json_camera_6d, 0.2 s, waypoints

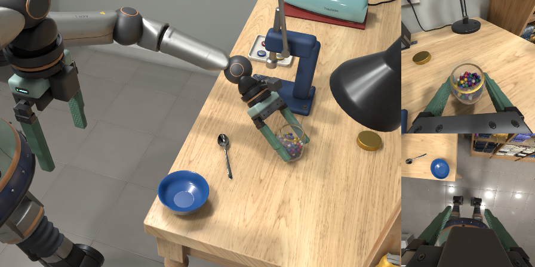R -200 11 644, 0 70 71, -33 67 -66, 80. L 224 33 1042, 59 80 2, -68 52 -52, 67. Camera 792, 0 -70 -71
{"right": {"position": [-0.200, 0.011, 0.644], "rotation": [0.945, 0.235, -0.228, -0.328, 0.672, -0.664], "gripper": 0.080}, "left": {"position": [0.224, 0.033, 1.042], "rotation": [0.426, -0.295, -0.855, -0.683, 0.515, -0.518], "gripper": 0.067}}

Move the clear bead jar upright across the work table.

{"right": {"position": [-0.200, 0.011, 0.644], "rotation": [0.945, 0.235, -0.228, -0.328, 0.672, -0.664], "gripper": 0.080}, "left": {"position": [0.223, 0.035, 1.044], "rotation": [0.426, -0.295, -0.855, -0.684, 0.514, -0.518], "gripper": 0.080}}
